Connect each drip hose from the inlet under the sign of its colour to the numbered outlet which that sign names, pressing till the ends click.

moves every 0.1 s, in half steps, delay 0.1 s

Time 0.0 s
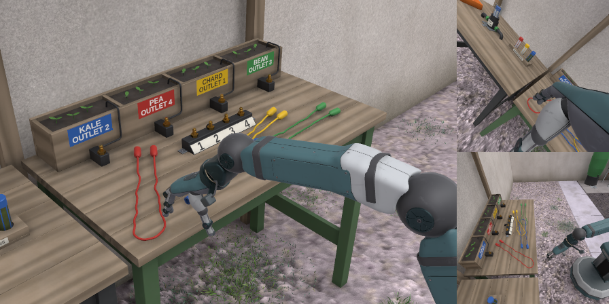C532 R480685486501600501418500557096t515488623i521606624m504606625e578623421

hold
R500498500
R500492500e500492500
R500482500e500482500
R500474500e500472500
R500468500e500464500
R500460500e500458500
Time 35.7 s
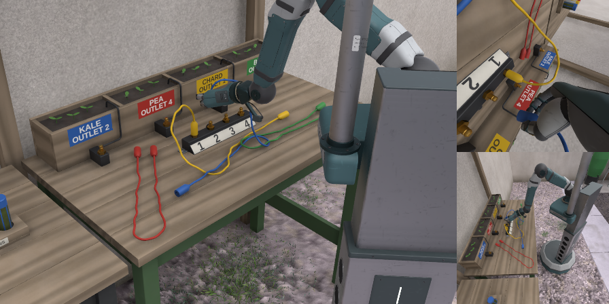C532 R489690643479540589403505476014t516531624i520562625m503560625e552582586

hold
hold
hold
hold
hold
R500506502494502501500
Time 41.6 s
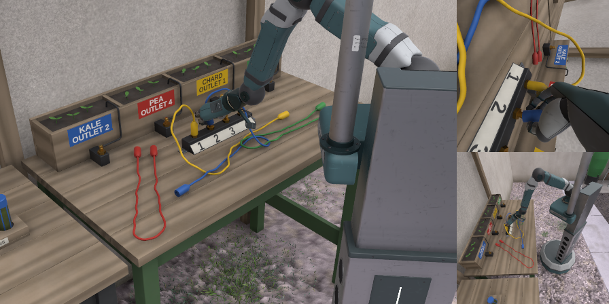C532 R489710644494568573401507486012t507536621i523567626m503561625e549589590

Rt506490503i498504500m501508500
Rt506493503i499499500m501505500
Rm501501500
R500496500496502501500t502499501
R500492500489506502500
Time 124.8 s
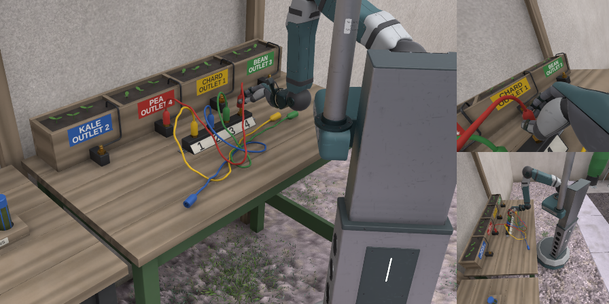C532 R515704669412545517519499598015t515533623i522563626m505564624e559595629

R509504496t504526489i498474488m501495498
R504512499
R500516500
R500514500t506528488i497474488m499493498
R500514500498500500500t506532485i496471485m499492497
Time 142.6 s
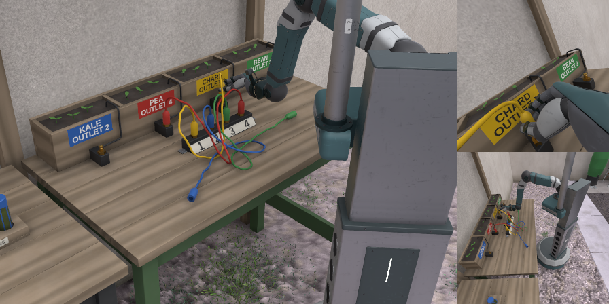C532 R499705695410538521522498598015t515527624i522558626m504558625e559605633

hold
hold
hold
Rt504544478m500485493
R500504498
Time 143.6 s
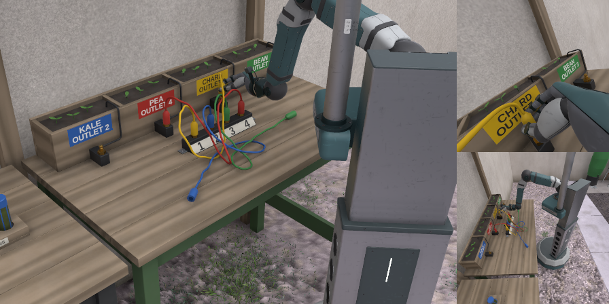C532 R499703694410539520522499598015t512528624i521558626m502558626e559603632

R500516500500500500500
R500516500
R500512500
R498506500
hold
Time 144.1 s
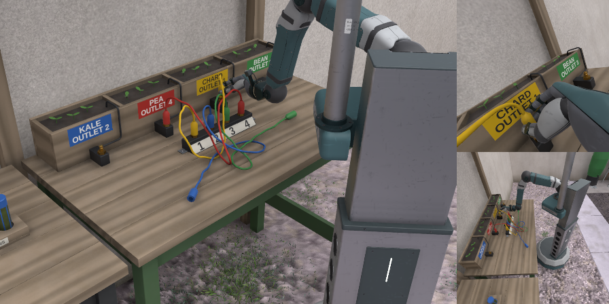C532 R499706693410539520521498598015t512528624i521558626m502558626e558605632

hold
R499512496496500501500
R498522491494500501500
R497528487492500500500
R495530485492500500500
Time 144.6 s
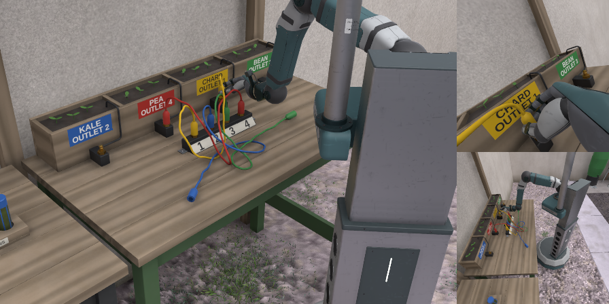C532 R499707693410538520522500598015t510528624i522558626m502560626e558606632

R494534480490500500500
R494540478488500499500
R493546474488498497500
R492550472488498497500
R491542474
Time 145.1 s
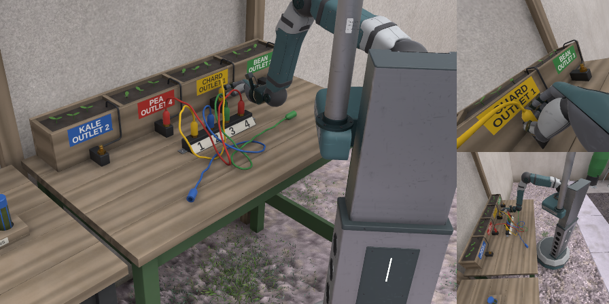C532 R499710692409537519522505597014t513534623i523563627m502565627e557608633

Rt507536481m503476490
R493530486491500494500
R495522497
R498512502491502496500
R499508506
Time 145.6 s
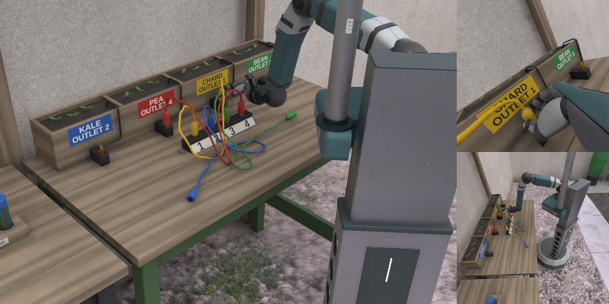C532 R499710692409537519523506597015t514535623i523564628m498565627e557608633

R497508503
R498508502
R500510502
hold
R498502502500500500500t508540479i497467483m507480491 B500500500
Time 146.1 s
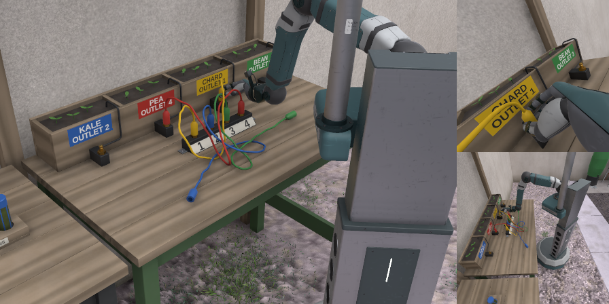C532 R499710693410539519524508597015t512532623i522561627m498563627e558607632

hold
hold
hold
R500500500
hold
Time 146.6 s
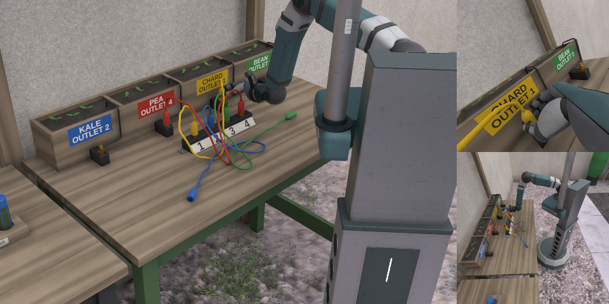C532 R499710693410539519524508597015t512532623i522561627m505563627e558607632

Rt509540479i497467483m499479490
hold
Rt510539480i497469484m500481491
Rt505520493i498484494m502490496
Rt501500500i500501500m503500500
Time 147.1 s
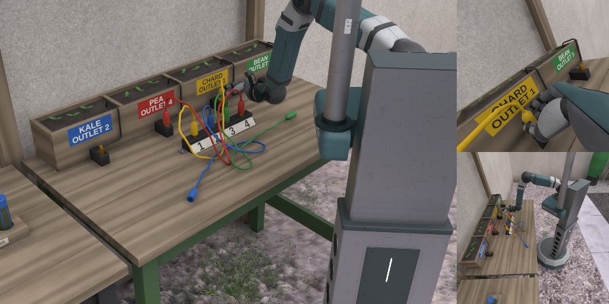C532 R499710693410539519524507597015t512532623i522561627m501563627e558606632

Rt500498500i500502500m503502500
Rt500496500i500504500m502504500
Rt501489500i499513498m501510498
Rt503487501i499514498m501511498
Rt503493501i499508499m500507499
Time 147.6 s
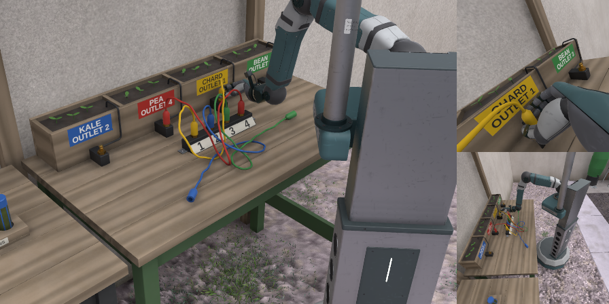C532 R499710693410539519524508597031t512524623i522570626m504570626e558607632

Rt502499501i500501500m500501500
R513492497500502500500i500497500m500498500
R532480493500504500500
R546454496505502489500
R548426504512496472500t500501500m500499500
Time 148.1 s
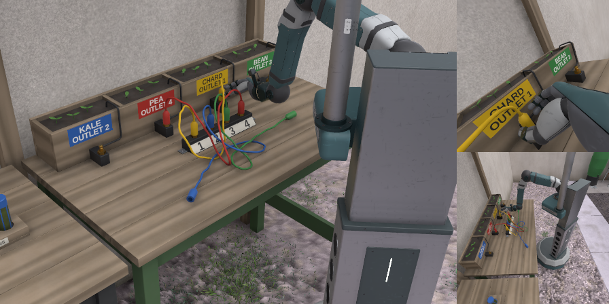C532 R503707692410540520525507597038t515520625i521573626m504573626e559604633

R544410514517490459500
R539406517517486450500
R538422514518482447500
R541444511518480447500
R544466504516478446500
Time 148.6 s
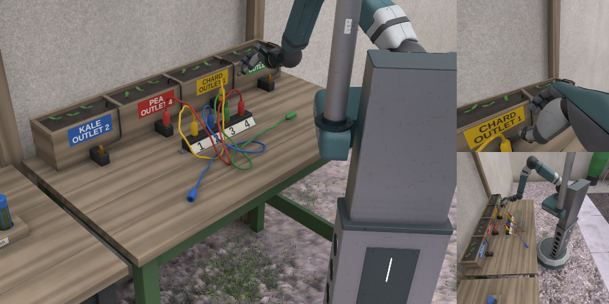C532 R516686695431570520511484598037t515521625i521573626m504573626e571579626

R549482500514476446500
R552494495514474446500
R557502494513472448500
R557510490513472450500
R558518488511470449500
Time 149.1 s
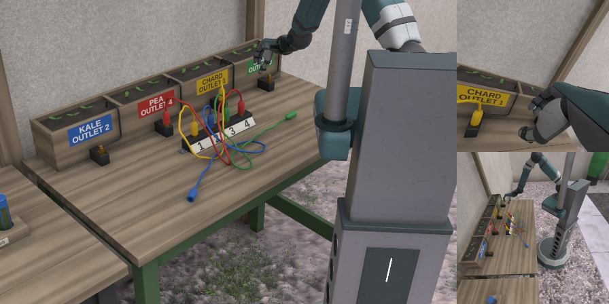C532 R531684694467593519477473594037t515521625i521573626m504573626e579568621

R561532483509468449500
R562546479507468450500
R566566471506468452500
R565582465505468456500
R559584466504472464500
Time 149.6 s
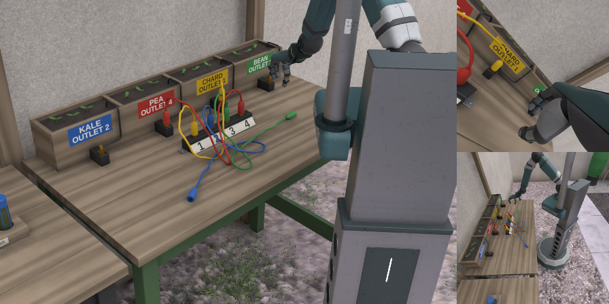C532 R549697688505597522441485579036t515521625i521573626m504573626e582568622

R547572471502476472500
R534554477502482480500
R524538483501488486500
R516520491500494492500
hold
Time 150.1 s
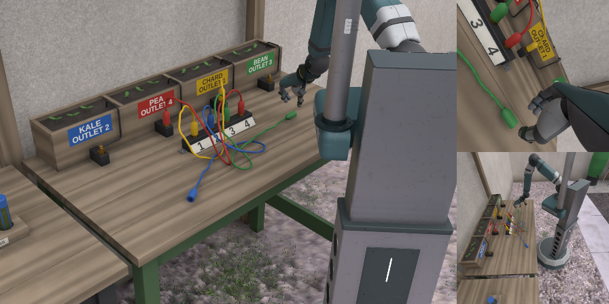C532 R560712682521594527426498567036t515521625i521573626m504573626e581577630

hold
hold
R493510494500498500500
R486520489500496500500
R485532486500496500500
R486538487
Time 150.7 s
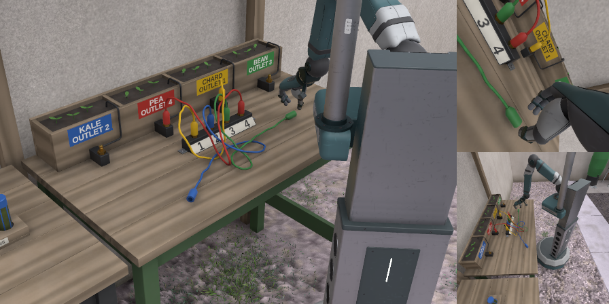C532 R559715681522594527425498566036t515521625i521573626m504573626e580579631

R492536490500498500500
R495530495
R498520500
R500512500
R500506500
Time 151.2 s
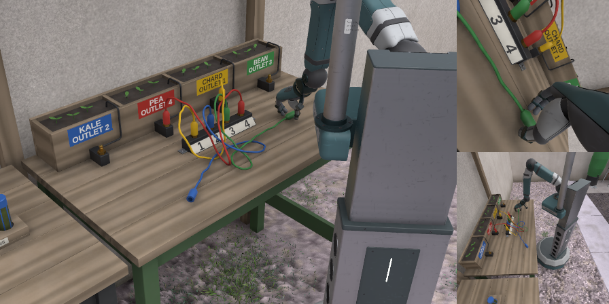C532 R557723679521594527424498565036t515521625i521573626m504573626e577586635

hold
Rt500506500i500495500m500494500
hold
Ri500495500m500494500
Rt500505500i500494500m500494500
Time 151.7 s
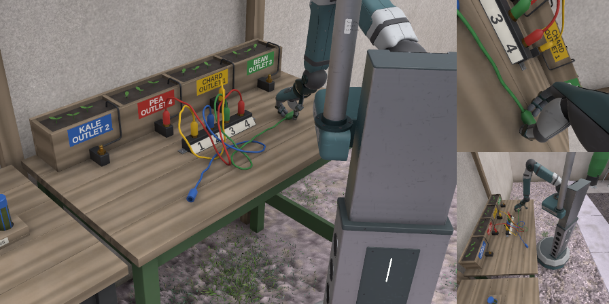C532 R556724679521594528424498565028t515526625i521570626m505568626e577587635

R502502498t500505500i500494500m500494500
Rt500505500i500493500m500494500
Rt500500499i500493499m500499499
Ri500493499
Rt501510497i500493498m500495498
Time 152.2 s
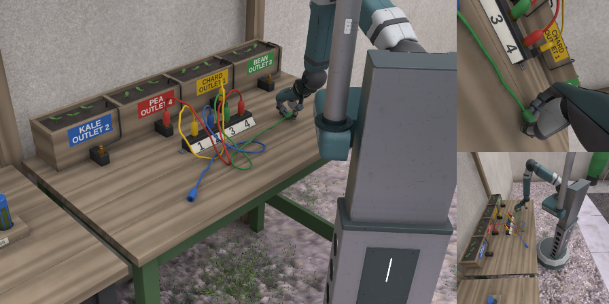C532 R556724679521594528424498565020t515528625i521564626m504563626e577587635

Rt503528491i500485495m500490497
Rt505541481i499476489m500485494
Rt506544478i499472487m500484493
Rt505542478m501484492
Rt504536483i502475489m501487494
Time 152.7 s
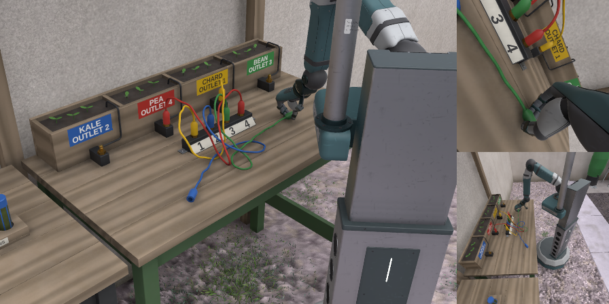C532 R557724679521594528424498565015t516532624i518563625m503561625e577587635

Rt503533486i501478491m501488495
Rt503532486
Rt502531487i502479492m501489495
Rt502533485i500478491m501488495
R498498498t503539481i499474488m501486493
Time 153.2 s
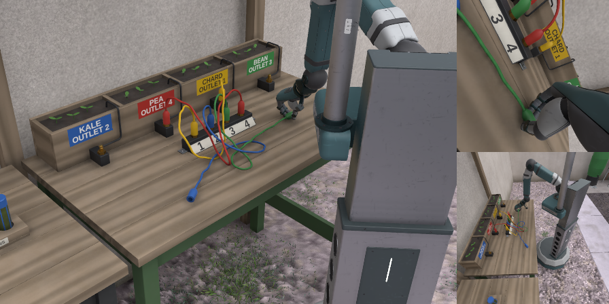C532 R557724679521594527424498565015t516531624i520562626m503561625e577587635

R495480497500500500500t504542477i500472486m502484492
R491460502500502502500t504540480i498474488m502485493
R500450537500514510500t503533485i497479491m501487494
R514450577500528518500t503531487i498481492m499488494
R524458606501538525500
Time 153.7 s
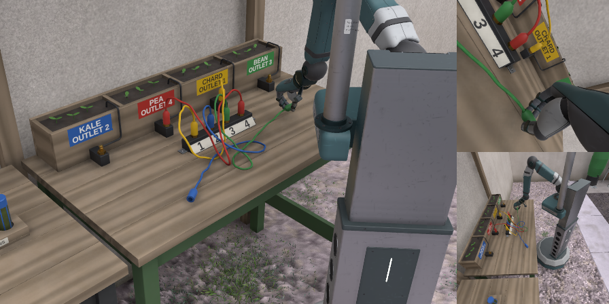C532 R556716684518595526429494570015t515531624i522562625m505561625e579581632

R528462615500542527500
R532464617502540529500t503533485i498480491m501487494
R532466617504540529500t504537483i498477490m501486494
R530470609503540533500t505541479i499474488m501484493
R522472595504540538500t506542477i501473487m501484492
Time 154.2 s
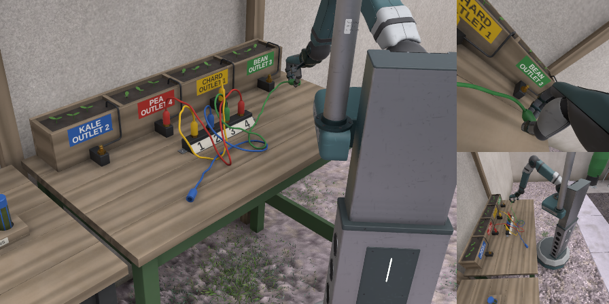C532 R563706714501597523463479590015t515531624i518562625m504561625e588582636

R513476572507538542500
R505482550506536546500
R499488533506534548500t504539480i500474488m501485493
R493492521507532551500t503533485i500479491m501487494
R489494514507530551500t503531487i499481492m501488495
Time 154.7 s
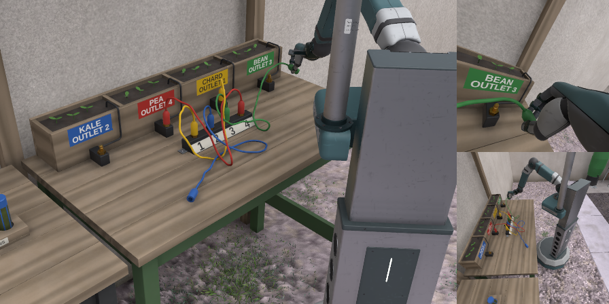C532 R563701730470590531506469595015t515531624i521562625m504561625e591588641

R488496510505526552500
R488496508505524552500
R488496510505524554500
R486498509505522554500
R486498507503518552500
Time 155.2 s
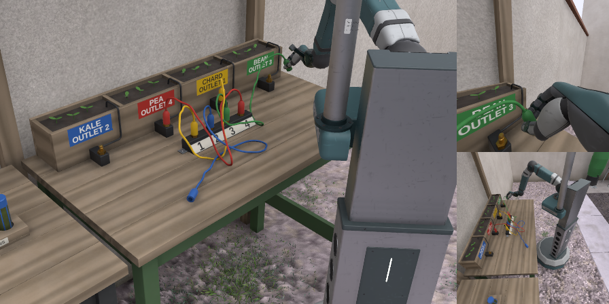C532 R558698733440566546542477588016t514531624i519562625m504561625e590594643

R488498508502514546500
R490498506502510537500
R495498505502508527500
R497500503502504517500
R500500502500502508500
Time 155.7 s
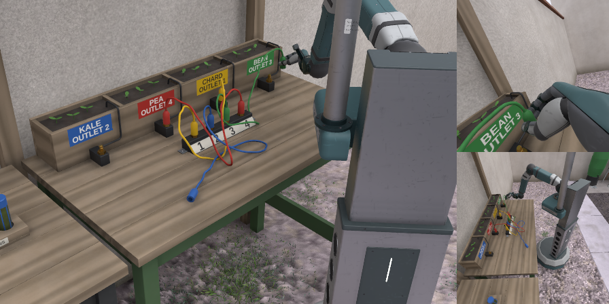C532 R555697735427542554556493582016t514531624i519562625m504561625e588600646

hold
Rt504533485i501480492m501486494
hold
R500498500t505537483i500477491m501485493
Rt506541480i499475489m500483492
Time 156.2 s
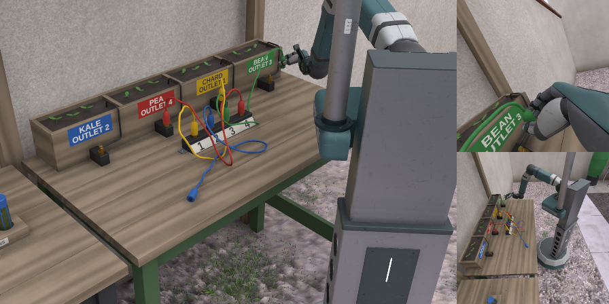C532 R555697735426540554557494582015t514531624i521562625m505562625e588601646

Rt506541479
Rt505535484i501479491m500485493
Rt504533485m501487494
Rt504537482i504477490m502486493
Rt505541479i500475488m501485492
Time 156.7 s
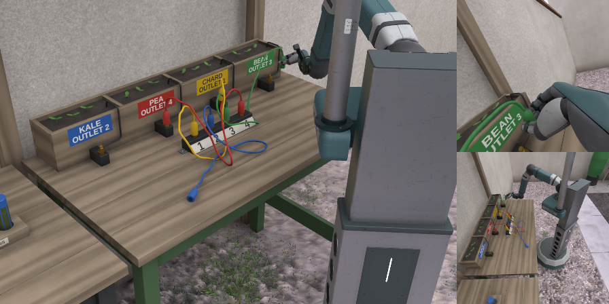C532 R555697735426540554557494582015t515531624i520561625m503561625e588601646

Rt504537483i497479491m501486493
Rt505532487i494486495m500486494
Rt507532487i496485494
Ri500483493
hold
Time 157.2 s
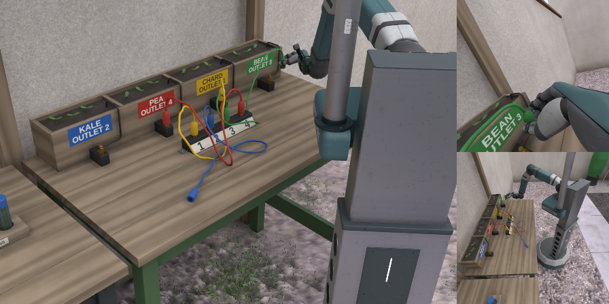C532 R555697735426540554557494582016t512531624i521561625m504562625e588601646

hold
hold
hold
Rt508532486
hold
R494502501500500502500
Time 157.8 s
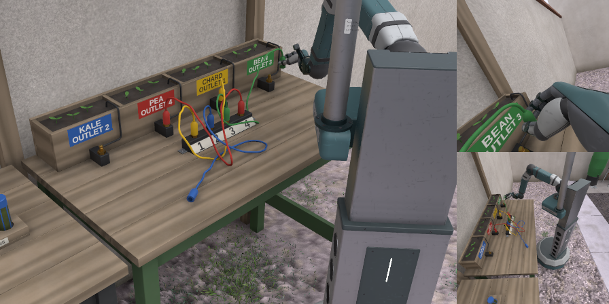C532 R555697735426540554557494582015t514531624i522561625m504562625e588601646

R482504500498498502500
R467504501497496503500
R457504501497494505500t506534485i498480492m501486493
R457508501t505532487i498481493
R465512503497496503500m500486494
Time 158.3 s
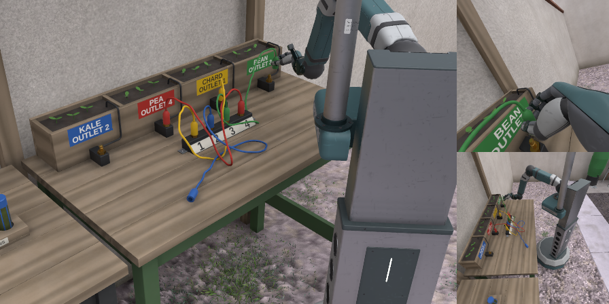C532 R547698735423539551555497584015t515531624i523562625m505561625e585603645

R477516501
R490518500
R498516500500500500500
R502516500
R502516498
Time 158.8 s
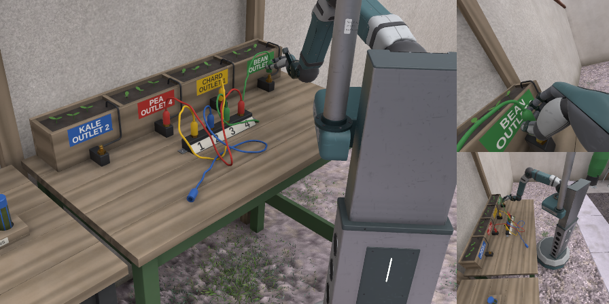C532 R543702736422539549553499585015t515531624i523562626m503561625e583607646

R500514498
R500514500
R500514500
R502512500
Rt505536484i497478491m501486493
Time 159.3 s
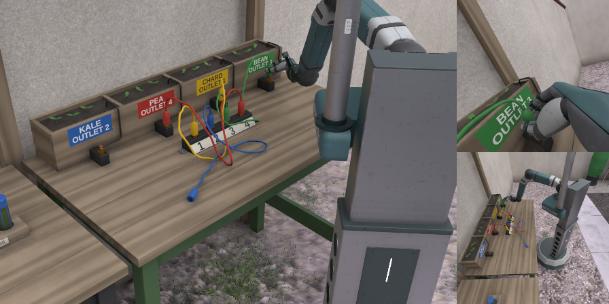C532 R543705736422538550553498585015t517531624i523562626m503560625e583610647

Rt505540480i497475488m501485492
Rt504543477i498473487m501484491
hold
hold
Rt503541478
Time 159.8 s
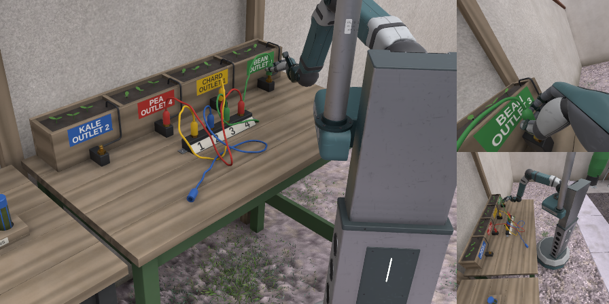C532 R543705736422538550553498585014t518532624i519563625m502559624e583610647

hold
R499510496
R499500496t502541478m503484492
R499490496
R497488495
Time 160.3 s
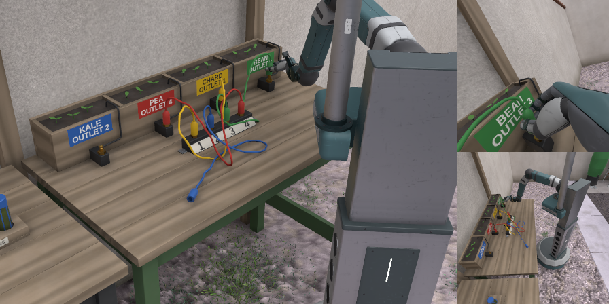C532 R543705736422539550553498585014t518532624i518563625m502559624e583610647

R495492495t501539480i502474488m502485493
R497504497t499532485i502478491m502488494
R498512500500500500500t498530487i502480492m502488495
R498516500t498530487
R500514498
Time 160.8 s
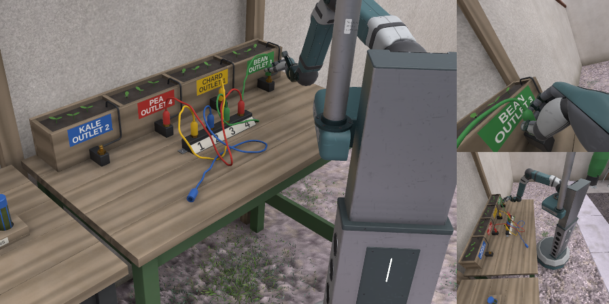C532 R542705735422539549553499585015t516531624i520562625m504560624e582609646

R500514498t500535484i500478491m501486493
Rt502539481i500476489m501484492
Rt502542478i500474488m501483492
hold
hold
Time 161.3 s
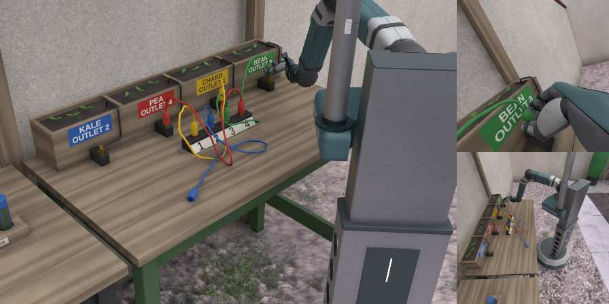C532 R542705735422538549553498585015t515531624i521561625m503560624e582610647

hold
R502500500
R502488500
R499486504
R499490506t503537483i502479491m502484492
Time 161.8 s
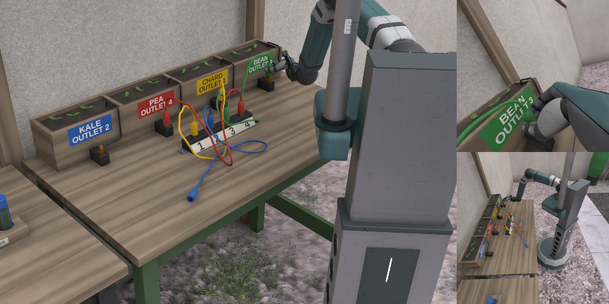C532 R542704735422539549553499585015t513531624i518561625m503560625e582609646

R499504504t502531487i502482493m502486493
R500514502
R500516502
R500514500
Rt503533486i499481493
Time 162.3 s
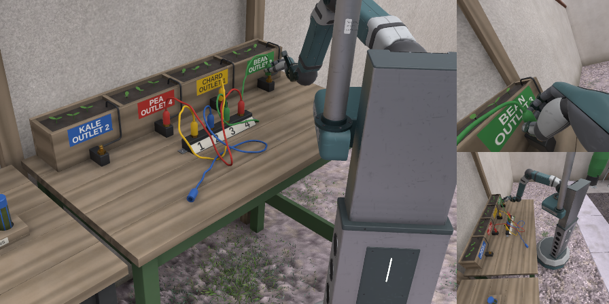C532 R542705736422538549553498585015t513531624i521561625m504561625e582610647

R502510498t504537483i499478491m501484492
Rt504540480i499475489m501482491
Rt504542478i498474488
R500508498m502482491
R500498498
